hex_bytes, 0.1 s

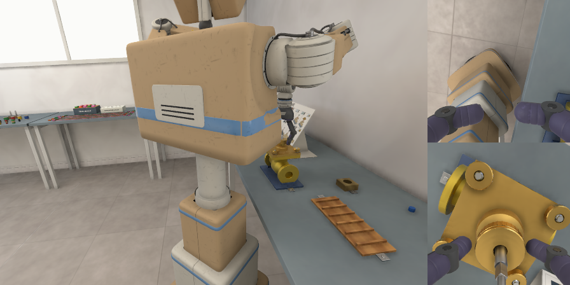R 285 323 895, 0 100 0, -52 0 85, 51, tips 0 -34 145, 0 34 146. L -18 187 1068, 0 100 0, 95 0 32, 25, tips 0 21 130, 0 -20 131. Base. Camera 504, -2 34 94, 100 5 0

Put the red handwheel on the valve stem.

80080080080080080090D800800800800800800800800800800800800CC6800800800800800800800800800
